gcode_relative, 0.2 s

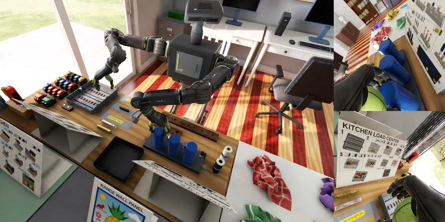R 431 -376 270, -1 -1 -100, 64 -77 0, 58, tips 15 11 124, 21 83 125, 4 84 125, -12 84 122, -27 86 109. L 492 13 165, 1 0 -100, 23 -97 0, 54, tips 15 -13 124, 21 -81 125, 3 -81 125, -13 -75 122, -28 -77 109. Base. Camera 965 262 891, -63 -28 -72, -45 89 5

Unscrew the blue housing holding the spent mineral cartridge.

T1 G91 G1 X0.0 Y0.3 Z0.1 A0.0 B0.0 C0.0 S58.2
T2 G91 G1 X0.0 Y-0.1 Z0.4 A-0.1 B0.2 C-0.4 S38.6
T2 M100 (thumb) -0.7 1.1 0.1
T2 M100 (index) -0.6 -1.1 0.5
